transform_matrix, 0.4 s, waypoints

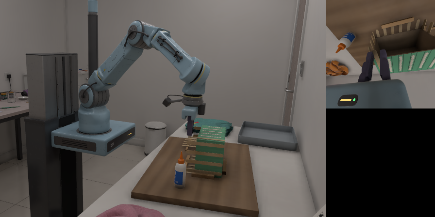R 598 -259 168, -1 0 -100, -11 99 0, 16. Base. Camera 823 -1197 451, -32 92 -22, 94 34 4
matrix: -0.994 -0.106 -0.005 0.598 -0.106 0.994 -0.002 -0.259 0.005 -0.002 -1.000 0.168; gripper: 0.016
base: 0.000 0.000 0.000

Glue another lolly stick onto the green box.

matrix: -0.994 -0.107 -0.006 0.547 -0.107 0.994 -0.002 -0.128 0.006 -0.001 -1.000 0.175; gripper: 0.019
